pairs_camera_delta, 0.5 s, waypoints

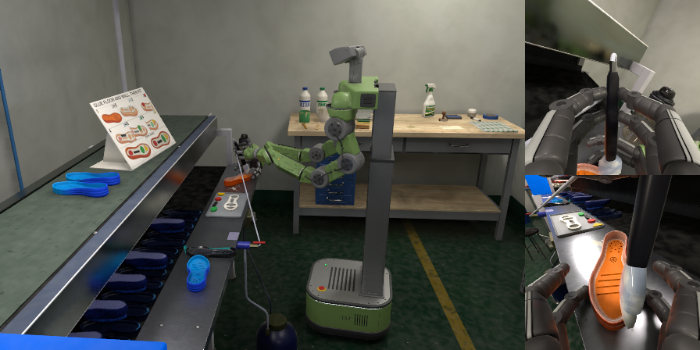R -94 -8 2563, -55 58 -60, -81 -19 56, 111, tips 18 -65 146, 18 62 147, -18 41 146, -18 -40 147. L -132 -143 2517, -67 -19 72, 66 -58 47, 9, tips 18 12 145, 18 -13 145, -18 -14 146, -18 13 145. Base. Camera 869, -1 -94 -33

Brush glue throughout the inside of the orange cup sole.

R: position x=+1 y=+0 z=+1 rotation rx=-0.1 ry=+0.0 rz=+0.0 grip=-1 thumb thumb_x=+0 thumb_y=+0 thumb_z=+0 index index_x=+0 index_y=-1 index_z=+0 middle middle_x=+0 middle_y=-8 middle_z=-1 ring ring_x=+0 ring_y=+8 ring_z=-1 | L: position x=+25 y=-1 z=-7 rotation rx=-0.8 ry=+2.3 rz=+0.1 grip=-9 thumb thumb_x=+0 thumb_y=-22 thumb_z=-12 index index_x=+0 index_y=+35 index_z=-20 middle middle_x=+0 middle_y=+33 middle_z=-19 ring ring_x=+0 ring_y=-32 ring_z=-18 | base forward=+0 left=+0 turn_left=-0.1
